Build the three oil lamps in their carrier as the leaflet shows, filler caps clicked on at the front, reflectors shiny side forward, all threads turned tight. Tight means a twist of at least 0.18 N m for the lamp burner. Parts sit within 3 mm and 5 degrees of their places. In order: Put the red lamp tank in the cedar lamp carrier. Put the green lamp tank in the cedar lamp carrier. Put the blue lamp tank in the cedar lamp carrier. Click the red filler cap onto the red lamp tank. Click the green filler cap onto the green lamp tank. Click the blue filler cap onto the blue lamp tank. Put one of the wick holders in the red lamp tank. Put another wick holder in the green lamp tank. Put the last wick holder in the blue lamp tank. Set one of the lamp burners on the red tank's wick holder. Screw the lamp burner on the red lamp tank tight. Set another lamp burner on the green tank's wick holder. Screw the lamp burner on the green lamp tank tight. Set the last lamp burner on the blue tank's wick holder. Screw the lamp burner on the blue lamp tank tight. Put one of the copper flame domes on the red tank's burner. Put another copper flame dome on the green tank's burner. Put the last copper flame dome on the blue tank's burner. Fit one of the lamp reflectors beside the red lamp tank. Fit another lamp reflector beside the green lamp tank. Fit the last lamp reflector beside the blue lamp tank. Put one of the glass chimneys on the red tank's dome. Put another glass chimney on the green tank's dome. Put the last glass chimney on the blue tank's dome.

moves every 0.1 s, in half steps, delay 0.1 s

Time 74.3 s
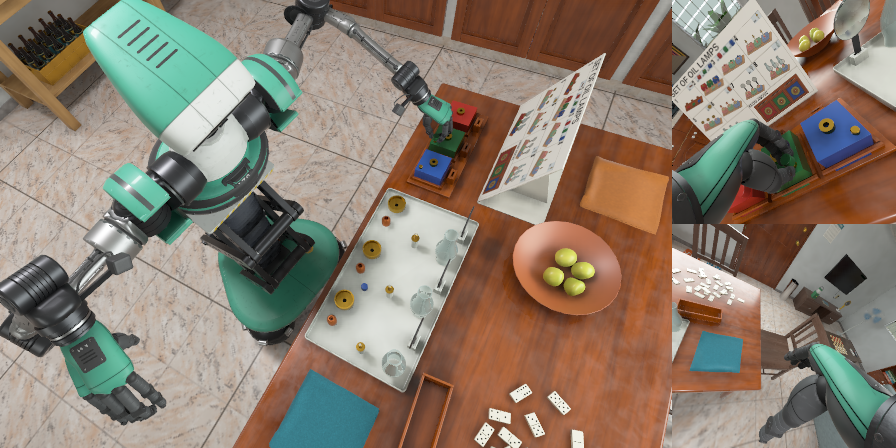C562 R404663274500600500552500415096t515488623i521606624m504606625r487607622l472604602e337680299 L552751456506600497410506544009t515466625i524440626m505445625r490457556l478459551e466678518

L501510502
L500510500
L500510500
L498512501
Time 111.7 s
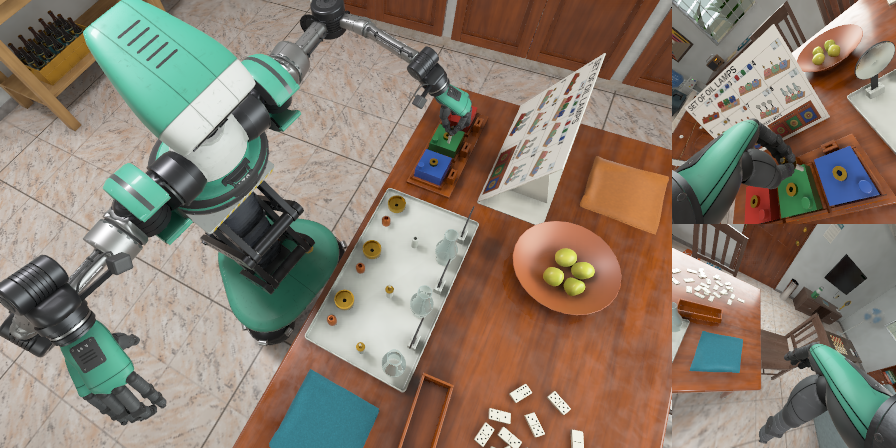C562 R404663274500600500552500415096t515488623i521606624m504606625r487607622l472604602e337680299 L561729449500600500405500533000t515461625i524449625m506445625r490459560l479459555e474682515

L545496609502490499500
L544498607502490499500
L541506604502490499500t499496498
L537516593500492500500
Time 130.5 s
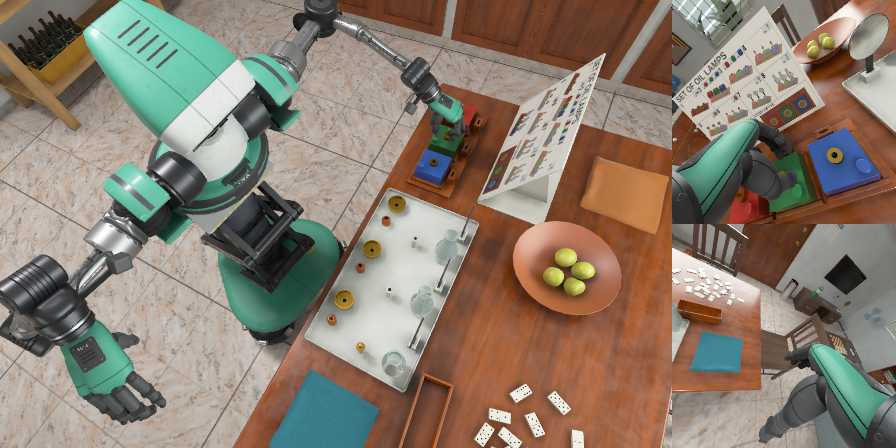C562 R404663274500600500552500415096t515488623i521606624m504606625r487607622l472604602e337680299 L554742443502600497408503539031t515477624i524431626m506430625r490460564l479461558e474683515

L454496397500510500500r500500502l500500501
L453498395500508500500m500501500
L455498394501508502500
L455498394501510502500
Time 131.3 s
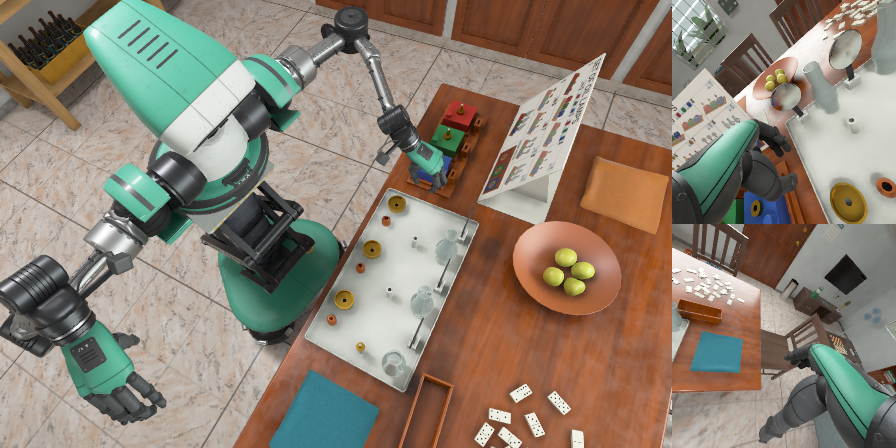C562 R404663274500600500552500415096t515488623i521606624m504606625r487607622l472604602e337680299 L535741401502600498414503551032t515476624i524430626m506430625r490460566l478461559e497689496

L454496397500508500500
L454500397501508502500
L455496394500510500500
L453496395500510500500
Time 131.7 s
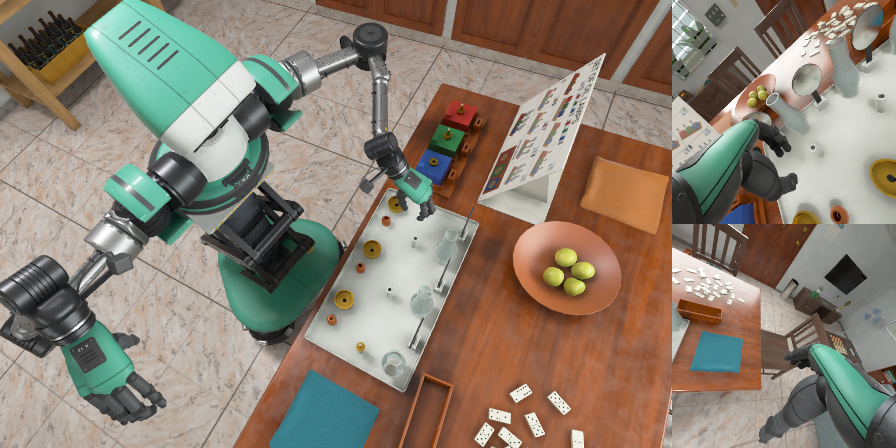C562 R404663274500600500552500415096t515488623i521606624m504606625r487607622l472604602e337680299 L525740379501600498417502556032t515476624i524430626m506430625r490460566l478461559e508690477

L453498395500510500500
L453498395500508500500e525504392
L454498397500508500500e516500393
L454496397500510500500e508500396
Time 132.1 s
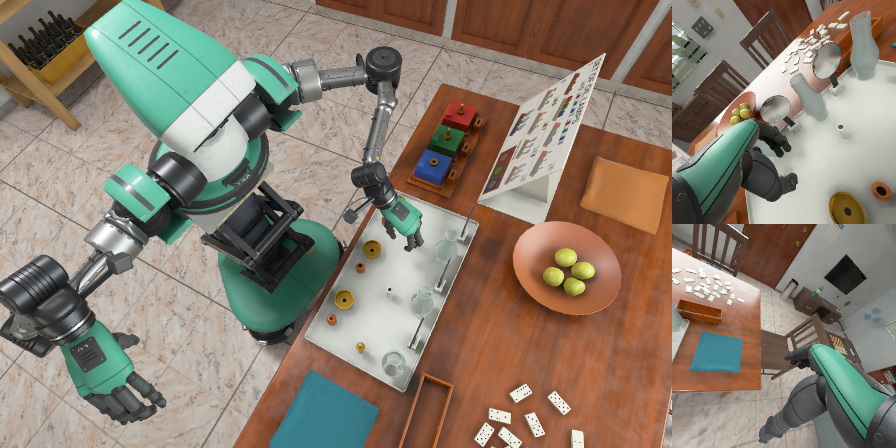C562 R404663274500600500552500415096t515488623i521606624m504606625r487607622l472604602e337680299 L515740358501600499421501561032t515476624i524430626m506430625r490460566l478461559e513691455

L454498397500510500500e500504394
L453498395500510500500e492504394
L453498395500508500500e484502395
L454498397500508500500e476500397
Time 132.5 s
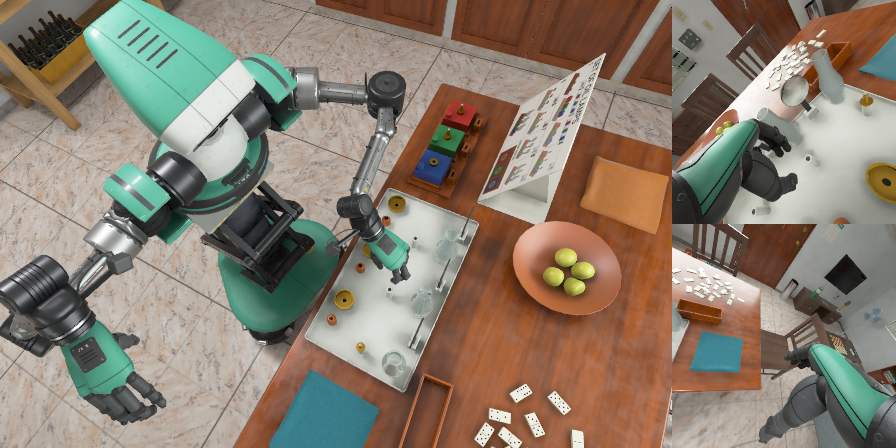C562 R404663274500600500552500415096t515488623i521606624m504606625r487607622l472604602e337680299 L506740339500600500425500566032t515476624i524430626m506430625r490460566l478461559e512692438

L454496397499508498500e469498401
L454498397499510498500e461500404
L455500398497510499500e454502404
L458508403497508499500e449504414
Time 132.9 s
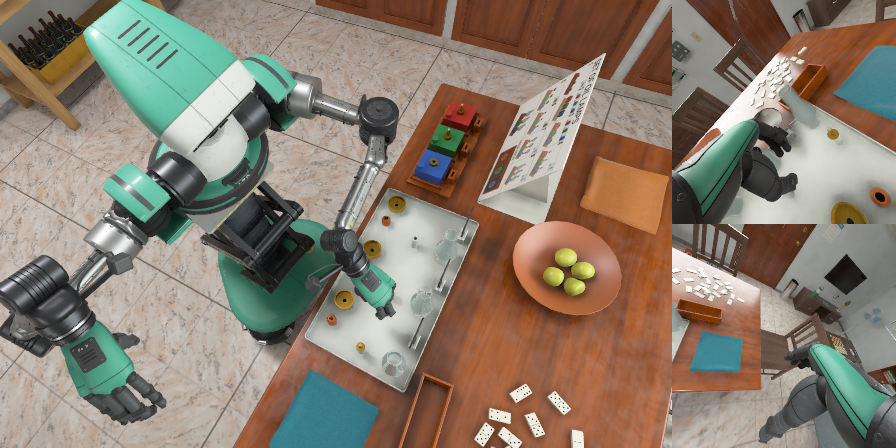C562 R404663274500600500552500415096t515488623i521606624m504606625r487607622l472604602e337680299 L496740318500600501429500570032t515476624i524430626m506430625r490460566l478461559e505692417

L463518415499508498500e448508424
L476528442
L490534473
L500524493
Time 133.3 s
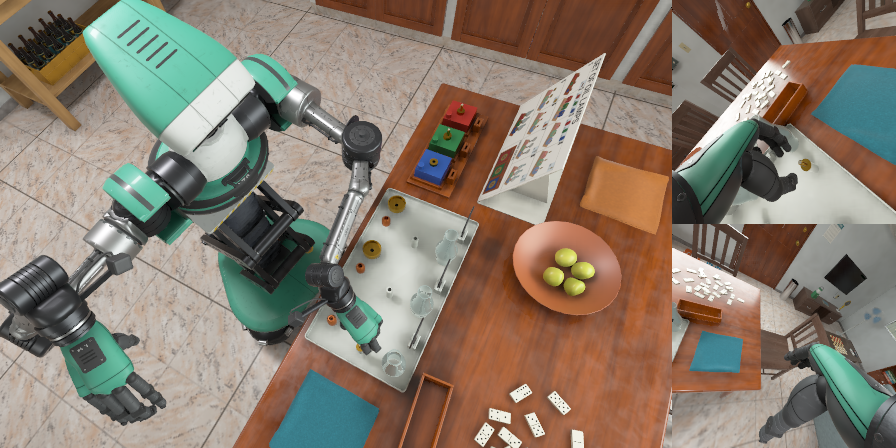C562 R404663274500600500552500415096t515488623i521606624m504606625r487607622l472604602e337680299 L488743301500600501433499574032t515476624i524430626m506430625r490460566l478461559e494693402

L503510501498500501500
hold
hold
hold
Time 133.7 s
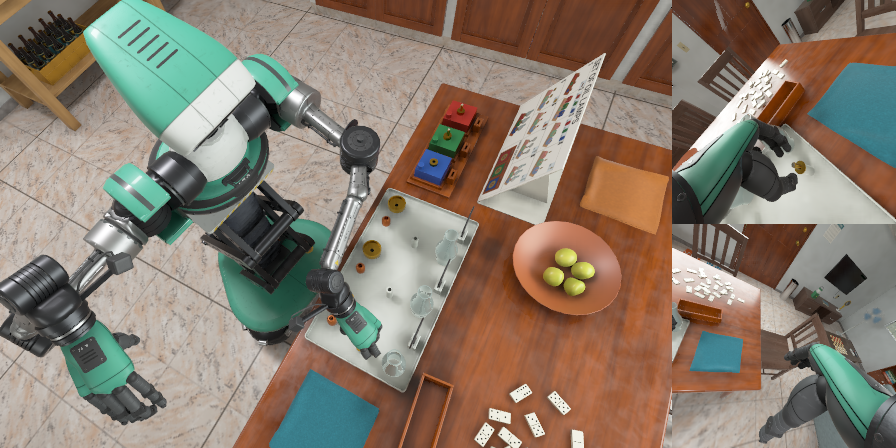C562 R404663274500600500552500415096t515488623i521606624m504606625r487607622l472604602e337680299 L488746300500600500433500574032t515476624i524430626m506430625r490460566l478461559e494695401

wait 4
L500498500
hold
hold
L500512500t500496500i500506500m500504500
L500526500
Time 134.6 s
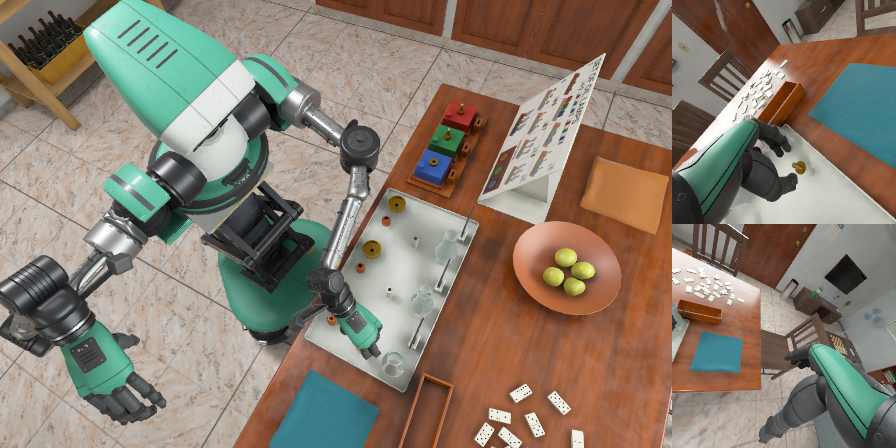C562 R404663274500600500552500415096t515488623i521606624m504606625r487607622l472604602e337680299 L488747300500600500433500574030t515476624i524431626m506431625r490460566l478461559e494695401

L498534501i500506500m500504500
L497532499t500497500i500506500m500505500
L498524501t500497500i500506500
L500514500t500497500i500506499m500505500
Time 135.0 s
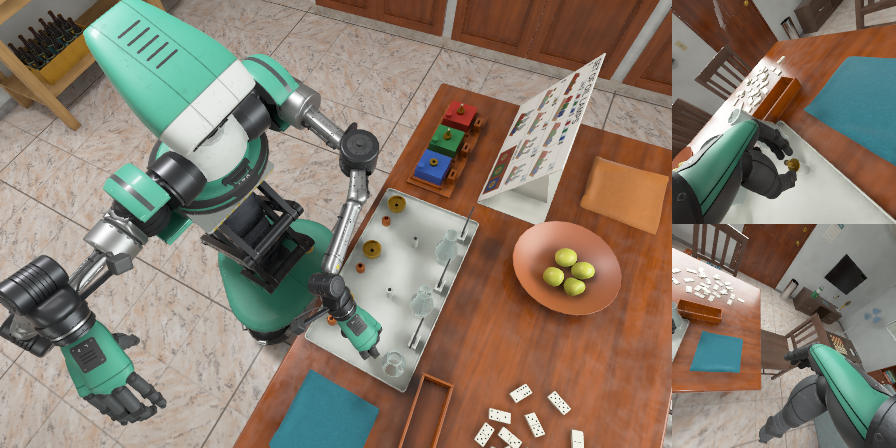C562 R404663274500600500552500415096t515488623i521606624m504606625r487607622l472604602e337680299 L488753300500600500433500574018t515471624i524439626m506437625r490460566l478461559e493698401

Lt500496500i500506499m500505500
Li500505500m500505500
Lt500496500m500505500
Lt500496500i500504500m500505500
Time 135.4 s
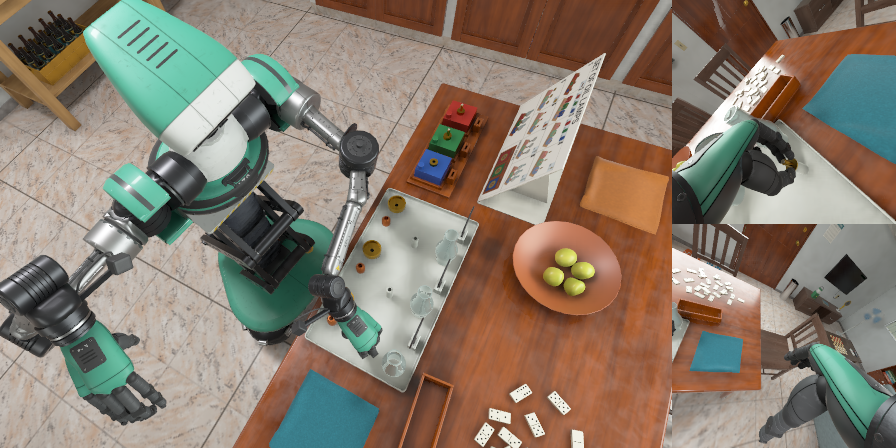C562 R404663274500600500552500415096t515488623i521606624m504606625r487607622l472604602e337680299 L488754300500600500433500574008t515467624i524445625m506443625r490460566l478461559e493699401

Lt500496500i500504500m500505500
Lt500496500m500505500
Lt500496500
Lt500497499i499502499m500501499r500500499
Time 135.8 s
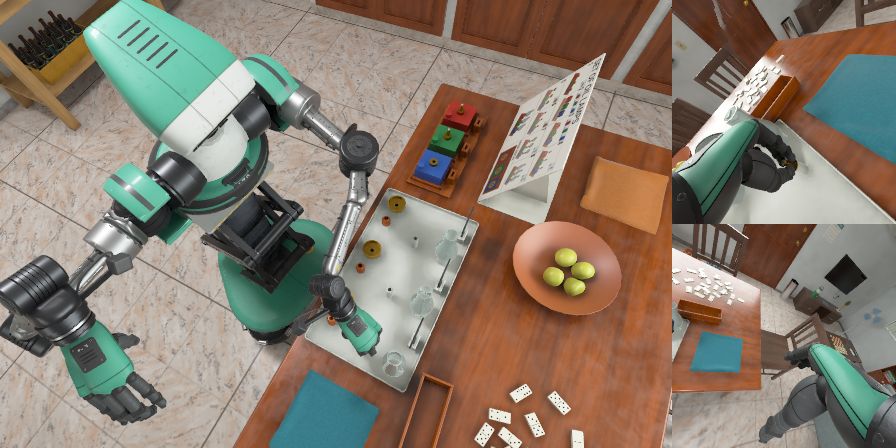C562 R404663274500600500552500415096t515488623i521606624m504606625r487607622l472604602e337680299 L488754300500600500433500574002t515464625i524448626m507447626r490460566l478461559e493699401

Lt500496499r500500497l500500498
Ll501500497
Lm499502499r500500497
L498496501t501497499r500499498l501499498
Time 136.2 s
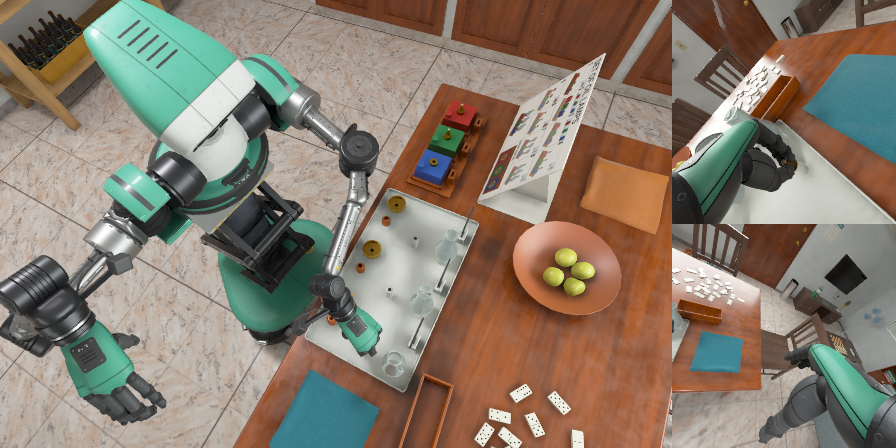C562 R404663274500600500552500415096t515488623i521606624m504606625r487607622l472604602e337680299 L488754300500600500433500574001t515464624i524448625m507446625r490460563l479461557e493699401

L498490501
L500472500t501496499i499503499m500503499r500499498l500499499
L500456500e506474501
L501440502
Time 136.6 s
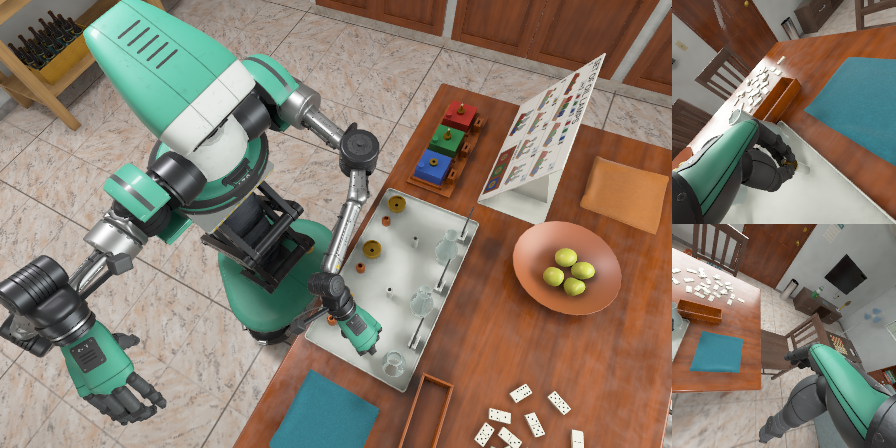C562 R404663274500600500552500415096t515488623i521606624m504606625r487607622l472604602e337680299 L488749300500600500433500574000t515463624i524449625m506448625r490459561l479460555e493696401

L504434507
L514440529
L524456558500498500500
L536472584500494500500e551486574
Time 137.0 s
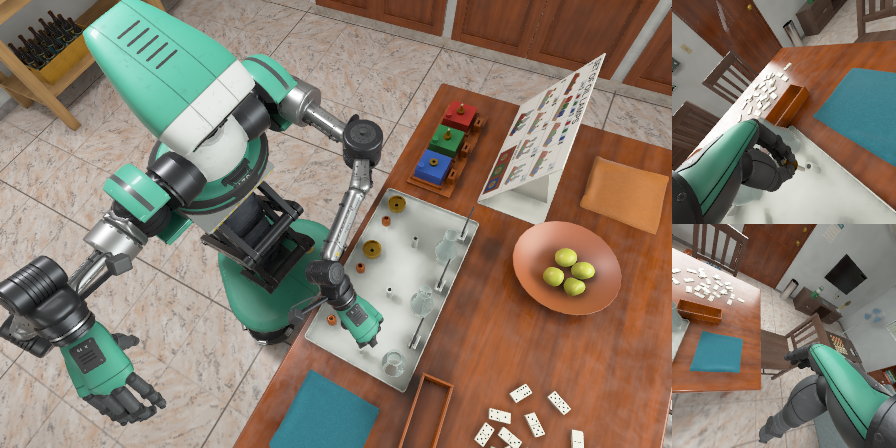C562 R404663274501600500552500415096t515488623i521606624m504606625r487607622l472604602e337680299 L490738304500600500433500574000t515463624i524449625m506448625r490459561l479460555e496692403

L543482598500494500500e552490588
L545488606501494502500e549494597
L545490606501494502500e539498600
L545494606503494501500e531498603
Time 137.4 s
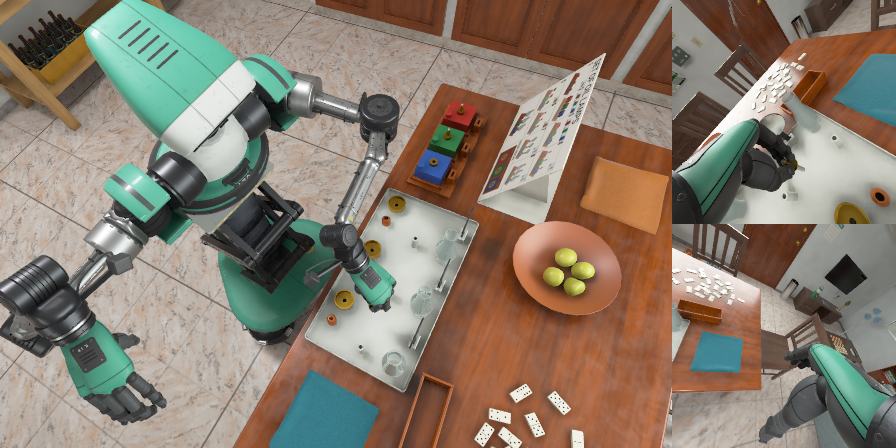C562 R404663274500600500552500415096t515488623i521606624m504606625r487607622l472604602e337680299 L500734326500600499429501571000t515463624i524449625m506448625r490459561l479460555e509690426

L545494606503494501500e524496603
L544496607501494502500e516498605
L544494604501494502500t499496499m500501500e509496608
L544494604501494502500
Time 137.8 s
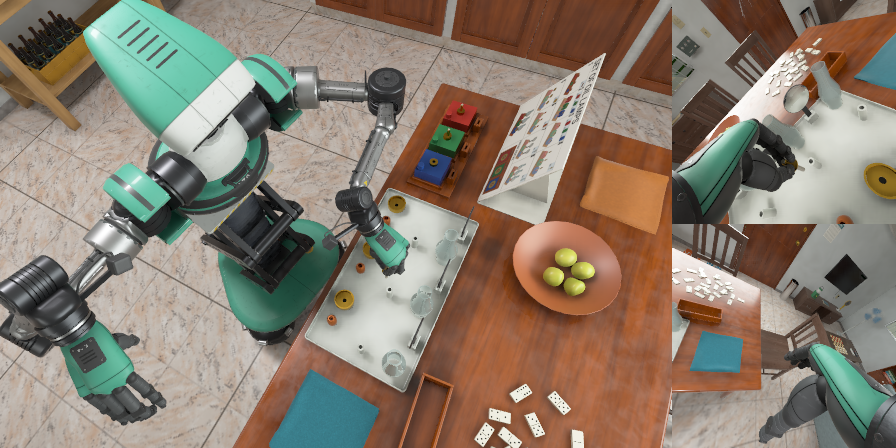C562 R404663274500600500552500415096t515488623i521606624m504606625r487607622l472604602e337680299 L509733347500600499426501568000t515463624i524449625m506448625r490459561l479460555e513689447

L545494606503494501500
L545494606503494501500
L545494606503494501500
L544492604500494500500
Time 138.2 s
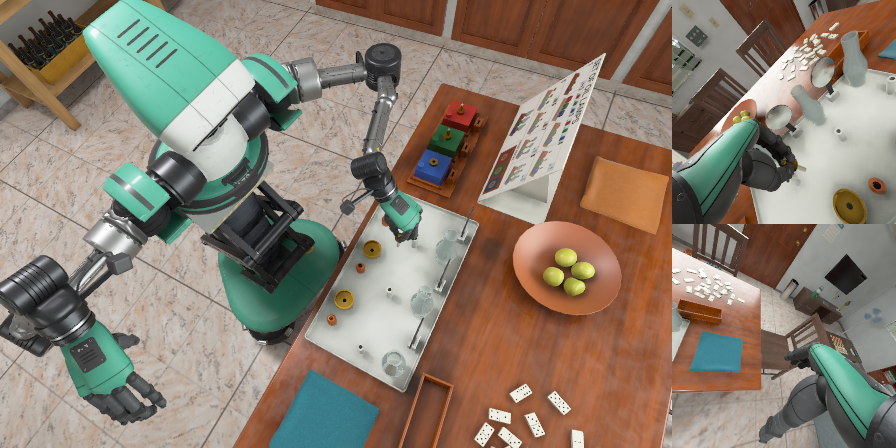C562 R404663274500600500552500415096t515488623i521606624m504606625r487607622l472604602e337680299 L517732366500600500424500565000t514463624i524449625m506447626r490459561l479460555e511689464

L544492604500494500500
L544492604500494500500
L544494604501494502500
L544492604501494502500
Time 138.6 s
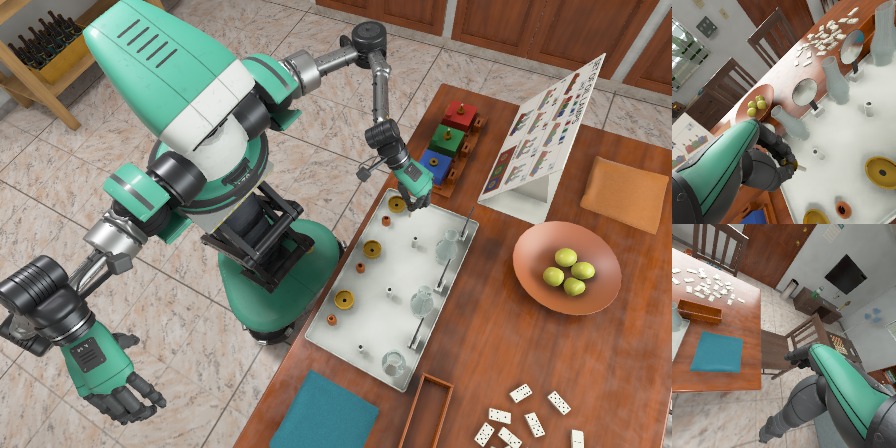C562 R404663274500600500552500415096t515488623i521606624m504606625r487607622l472604602e337680299 L527731387500600499421501562000t514463624i524449625m506447626r490459561l479460555e504688486

L544492604501494502500t501496499m500503499
L542494606502494499500
L544494604502494499500
L544494604500494500500e437494554
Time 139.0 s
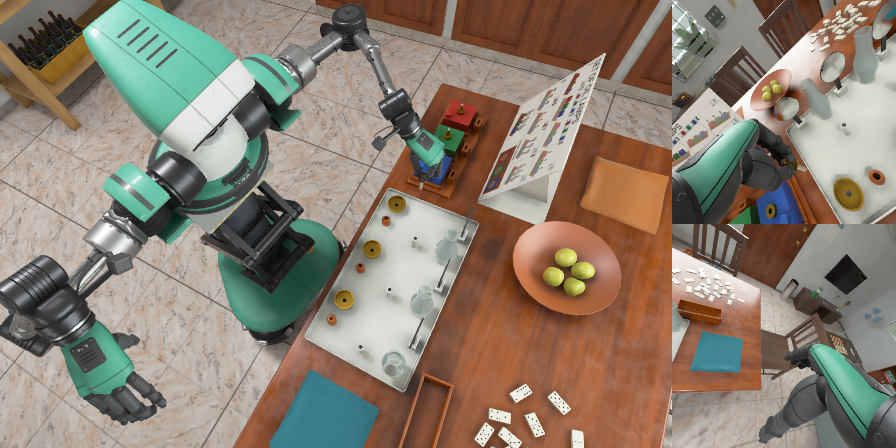C562 R404663274500600500552500415096t515488623i521606624m504606625r487607622l472604602e337680299 L538729411500600500419500558000t514463624i524449625m506448626r490459561l479460555e488685505

L544496604500492500500e440500544
L540504598
L537514585500494500500
L522528557
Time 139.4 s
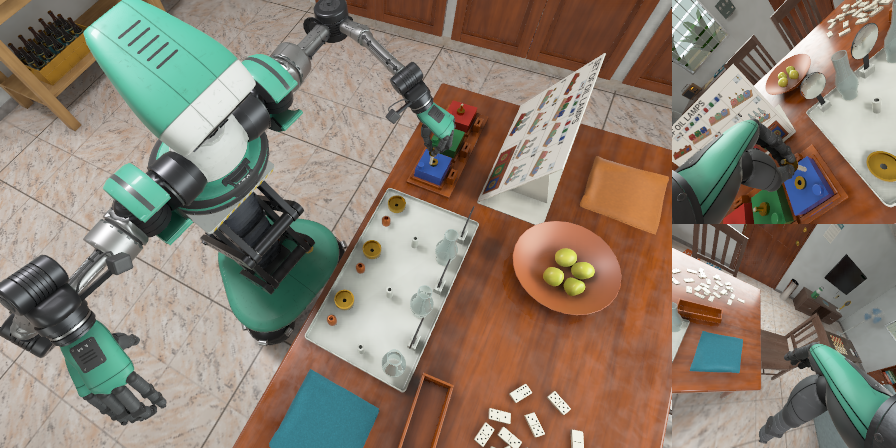C562 R404663274500600500552500415096t515488623i521606624m504606625r487607622l472604602e337680299 L545729428500600500416501555000t514463624i524449625m506448626r490459561l479460555e479685512

L511532529
L504522507
hold
hold
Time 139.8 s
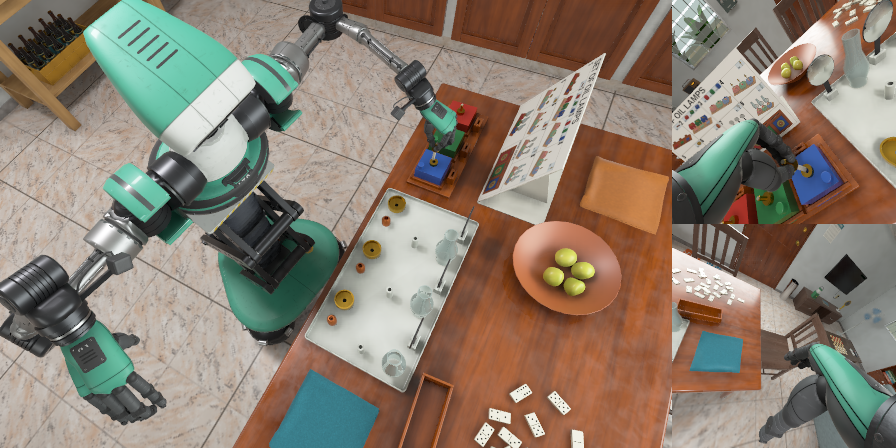C562 R404663274500600500552500415096t515488623i521606624m504606625r487607622l472604602e337680299 L548735434500600500416500554000t514463624i524449625m506448626r490459561l479460555e475685514

hold
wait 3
L500504500502500496500
L499506498505500492500
L497508499505500492500
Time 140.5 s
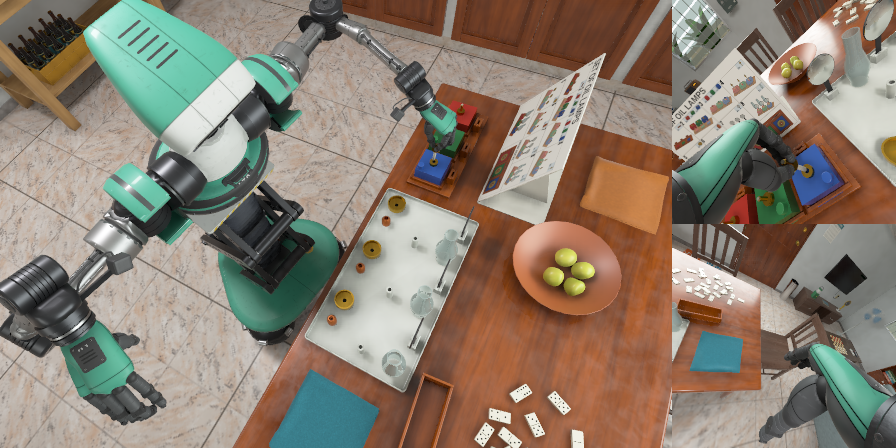C562 R404663274500600500552500415096t515488623i521606624m504606625r487607622l472604602e337680299 L548735434502600501416501554000t514463624i524449625m506448626r490459561l479460555e475684514

L499508498
L500510500
L500512500
L498516501502500499500
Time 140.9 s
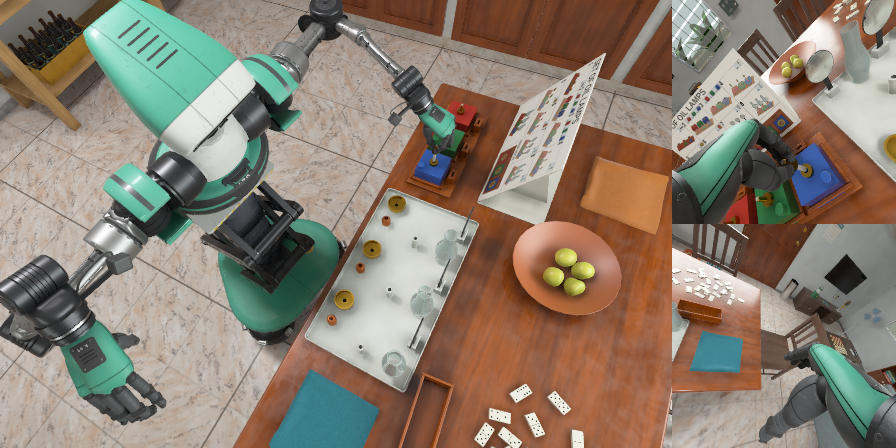C562 R404663274500600500552500415096t515488623i521606624m504606625r487607622l472604602e337680299 L548737434505600502416503554000t514463624i524449625m506448626r490459561l479460555e475684514

L498518501
L500512500
hold
hold
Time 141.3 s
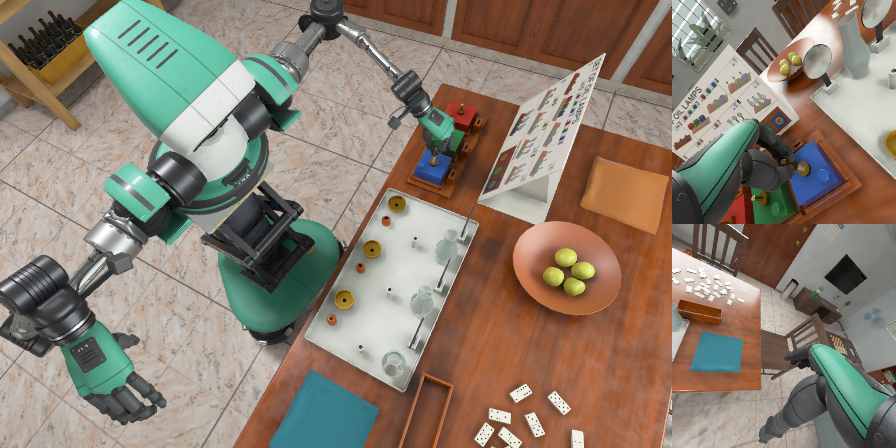C562 R404663274500600500552500415096t515488623i521606624m504606625r487607622l472604602e337680299 L548740434505600503416503554000t514463624i524449625m506448626r490459561l479460555e475684514

hold
L500508500
L500520500
L498534501
L498540501
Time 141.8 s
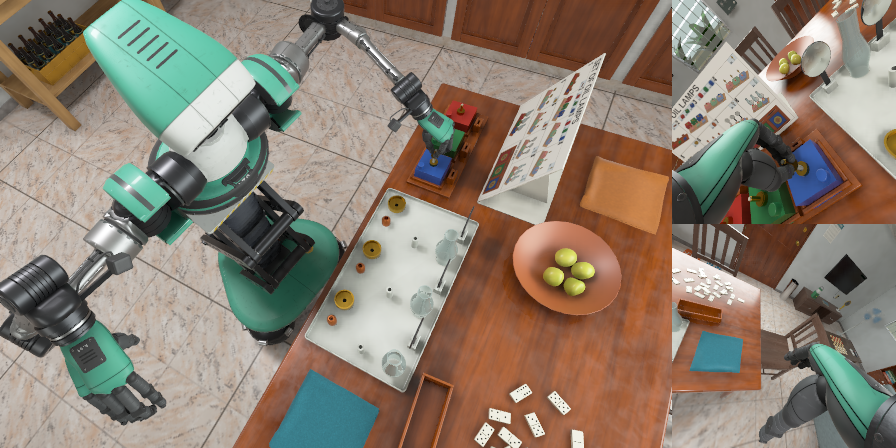C562 R404663274500600500552500415096t515488623i521606624m504606625r487607622l472604602e337680299 L548744434505600503416503554000t514463624i524449625m506448626r490459561l479460555e476684514

L498536501
L500526500
L500514500
hold
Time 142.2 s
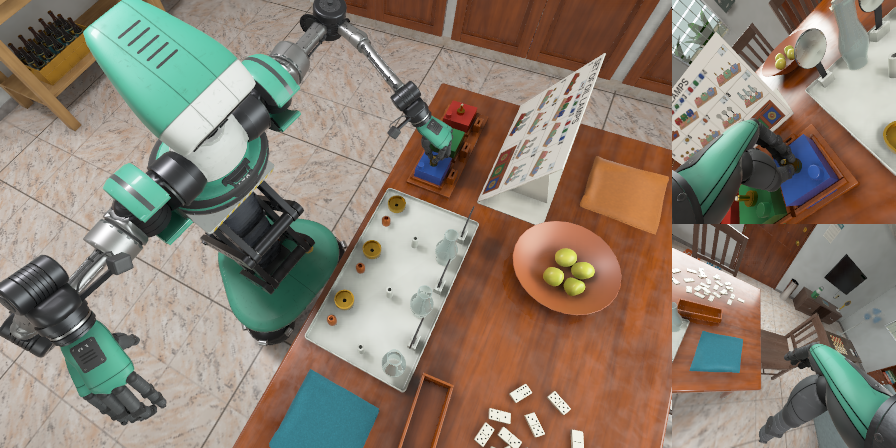C562 R404663274500600500552500415096t515488623i521606624m504606625r487607622l472604602e337680299 L548749434505600503416503554000t514463624i523449625m506448626r490459561l479460555e477684513

hold
Lt501498499i500501500m500501499
L500500500t500501500i500501500m500501500
L500498500i500499500m500499500
L500492500t500502500i500498500m500498500
L499480498500498500500t500502500i500497500m500497500
L493472493498494501500t500503500i500497500m500497500
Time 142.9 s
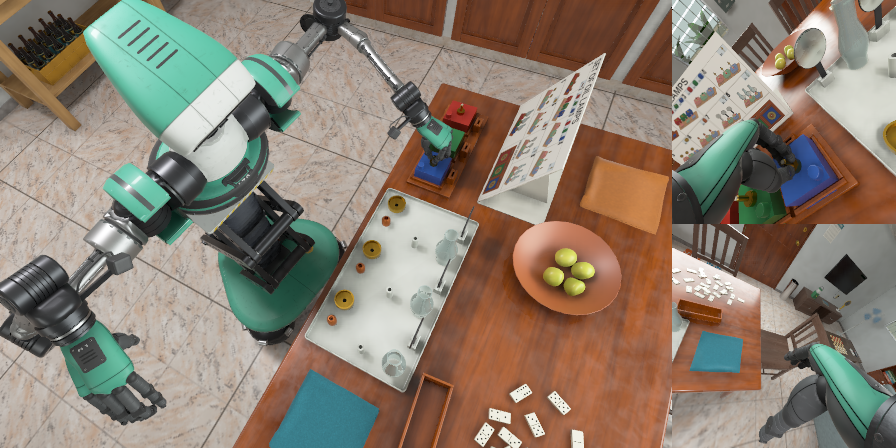C562 R404663274500600500552500415096t515488623i521606624m504606625r487607622l472604602e337680299 L548749434505600503416502554004t514465624i524447626m506446626r490459561l479460555e476684514

L473474472498478501500t500507500i500489500m500489500r500500502l500500501
L454484453498462501500t501512500i500484500m500485500r500501503l500500502
L438500435498448501500t501516500i500482500m500482500
L428512427497440502500t501518500i500482500m500483500r500500502l500500502
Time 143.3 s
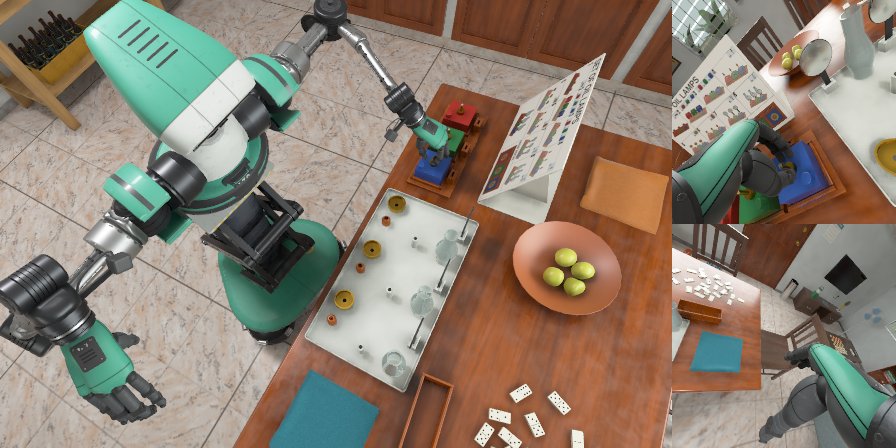C562 R404663274500600500552500415096t515488623i521606624m504606625r487607622l472604602e337680299 L541744428504600502407502537026t515475624i524434625m506433626r490460563l478460557e481685511

L426520424497436502500t500518500i500482500m500483500r500500502
L427524425498436501500t500518500i500482500m500483500r500500502
L430532430499440503500t500512500i500487500m500488500l500501501e595530391
L438538439499448503500t500505500r500500501e579526392
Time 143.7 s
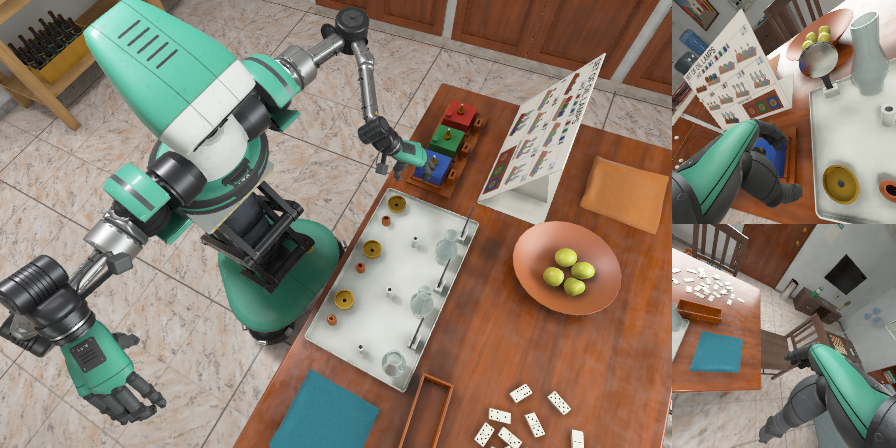C562 R404663274500600500552500415096t515488623i521606624m504606625r487607622l472604602e337680299 L526749413502600500400502493071t515497625i524411626m506412626r490460565l478460558e499691493

L460540459499466503500
L478540481501484502500l501500501
L492526495
hold
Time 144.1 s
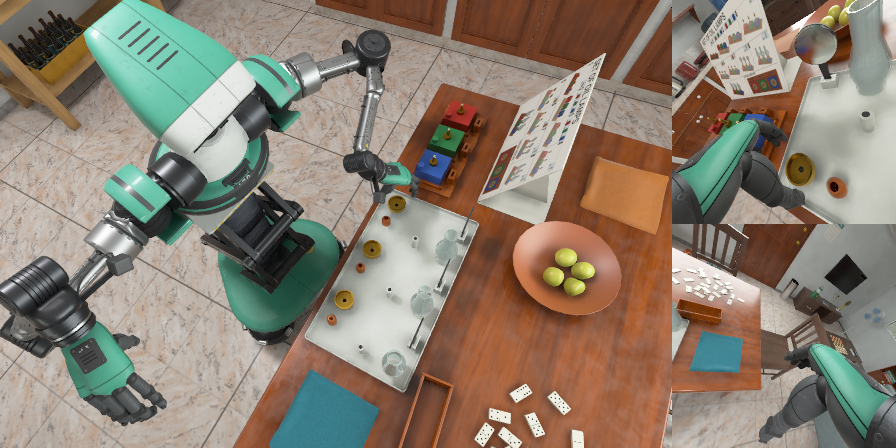C562 R404663274500600500552500415096t515488623i521606624m504606625r487607622l472604602e337680299 L519756406500600500404500473077t515499625i524407626m506408626r490460566l478461559e505694483

hold
hold
hold
hold
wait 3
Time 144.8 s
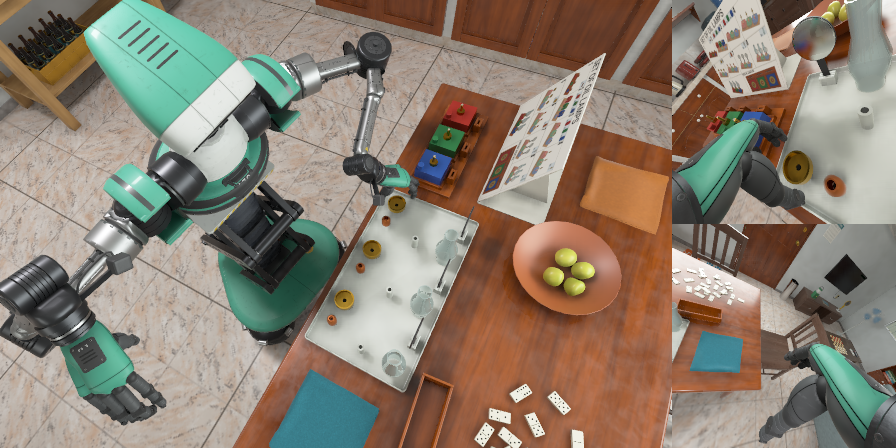C562 R404663274500600500552500415096t515488623i521606624m504606625r487607622l472604602e337680299 L519757406500600500404500473077t515499625i524407626m506408626r490460566l479461560e505694482

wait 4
L500510500t500497500i500504500m500504500
L500522500
L500530500t500497500i500504500m500505500
L500528500t500497500i500504500m500505500
L500520500t500497500i500504500m500505500
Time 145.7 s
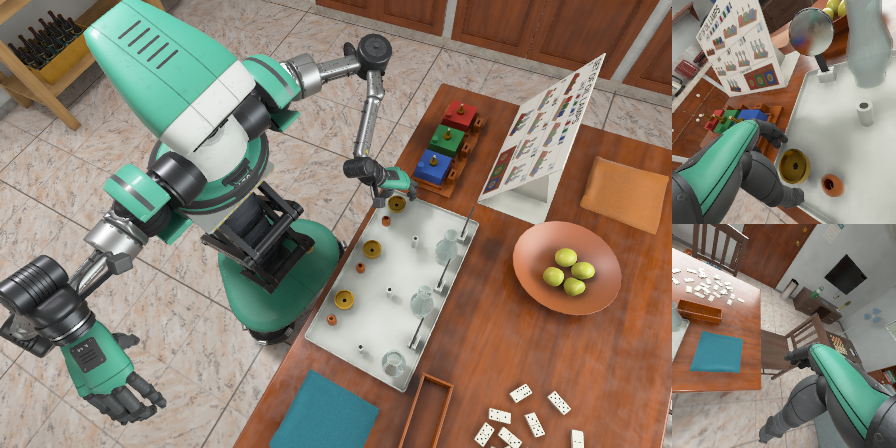C562 R404663274500600500552500415096t515488623i521606624m504606625r487607622l472604602e337680299 L519762406500600500404500473069t515497625i524412626m506413626r490460566l479461560e505696481

L500512500t500497500i500504500m500505500
Lt500497500i500504500m500505500
Lt500497500i500504500m500505500
Lt500497500i500504500m500506500
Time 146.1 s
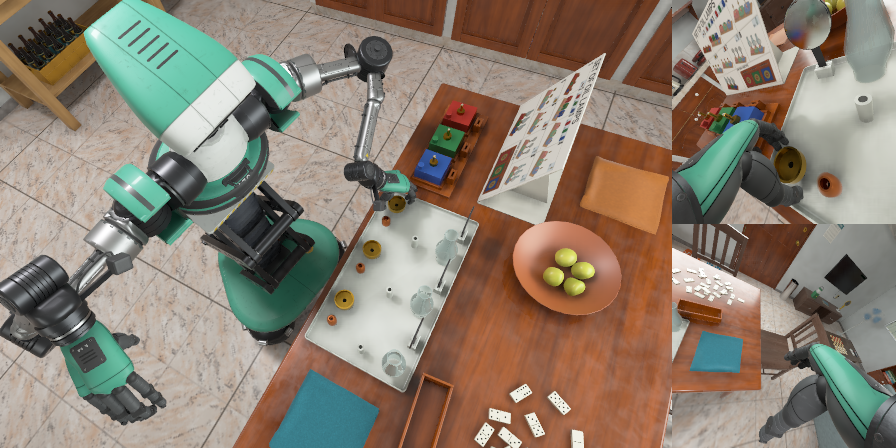C562 R404663274500600500552500415096t515488623i521606624m504606625r487607622l472604602e337680299 L519764406500600500404500473061t515493625i524416626m506418626r490460566l479461560e505697481

Lt500496500i500505500m500506500
Lt500496500i500505500m500503500
Lt500496500i500505500m500499500
Lt500501500i500506500
